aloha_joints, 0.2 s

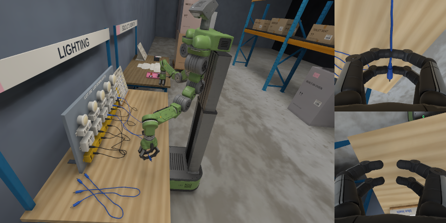R joints 56 -33 71 66 133 131 -4, 271 -484 919, 0 0 -100, 18 98 0, 22, tips 18 -19 131, 18 19 131, -18 19 131, -18 -20 131. L joints 52 -18 68 48 41 -121 16, 329 521 899, 0 1 -100, -89 -46 0, 0, tips 18 6 129, 18 -4 129, -18 -11 129, -18 11 129. Torso joints 798. Base. Camera 292 1166 1636, -6 -84 -54, -100 1 10
[0.914, -0.317, 1.190, 0.839, 0.719, -2.108, 0.285, 0.00, 0.018, 0.006, 0.129, 0.018, -0.004, 0.129, -0.018, -0.011, 0.129, -0.018, 0.011, 0.129, 0.986, -0.581, 1.242, 1.151, 2.316, 2.281, -0.063, 0.18, 0.018, -0.019, 0.131, 0.018, 0.019, 0.131, -0.018, 0.019, 0.131, -0.018, -0.020, 0.131, 0.798, 0.000, 0.000, 0.000]

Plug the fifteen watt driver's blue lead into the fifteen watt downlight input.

[0.821, -0.347, 1.308, 0.831, 0.809, -2.251, 0.282, 0.00, 0.018, -0.007, 0.120, 0.018, 0.016, 0.114, -0.018, 0.009, 0.116, -0.018, -0.009, 0.116, 0.986, -0.580, 1.242, 1.150, 2.316, 2.282, -0.064, 0.18, 0.018, -0.020, 0.131, 0.018, 0.019, 0.131, -0.018, 0.020, 0.131, -0.018, -0.019, 0.131, 0.797, 0.000, 0.000, 0.000]
